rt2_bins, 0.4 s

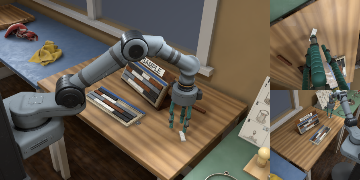R 548 -347 54, -3 1 -100, -94 -33 2, 53. Base. Camera -255 -853 875, 59 57 -57, 70 -71 1

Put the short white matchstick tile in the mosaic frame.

0 130 109 122 127 127 120 149 128 128 128
